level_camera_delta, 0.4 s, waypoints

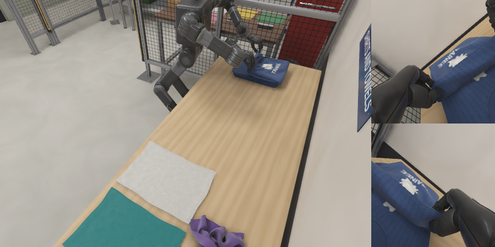R 460 864 1408, 37 91 -16, 84 -41 -35, 2, tips 7 36 123, 22 49 125, 3 55 129, -13 49 123, -27 49 109. L 557 863 1603, 33 91 -24, -74 41 53, 0, tips 27 -46 121, 20 -61 127, 4 -44 123, -13 -47 122, -27 -49 109. Base. Camera 1761, 0 72 69, 100 0 0

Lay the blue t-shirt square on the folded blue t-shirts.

R484515507500500500498t514542476i496475486m502479488r500499499l500501500 L484516506500500500500t495467478i498531486m502507496l500500500 B500500500
